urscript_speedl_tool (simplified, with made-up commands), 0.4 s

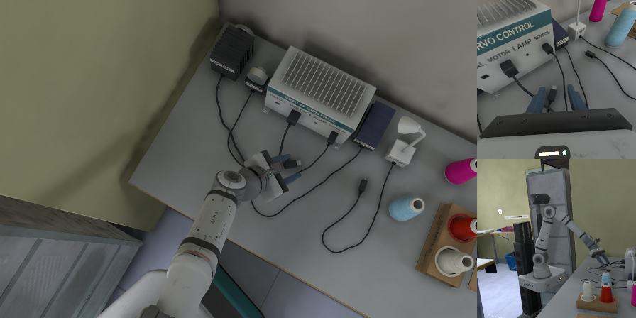R 127 1048 214, 68 64 36, 47 -1 -88, 44. Base. Camera 1120, 0 98 22, 100 0 0

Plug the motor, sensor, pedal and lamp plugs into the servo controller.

speedl(in_tool([0.011, -0.023, 0.018, -0.02, 0.00, 0.01]), a=5)
rq_move(168)
set_base([0.000, 0.000, 0.000])
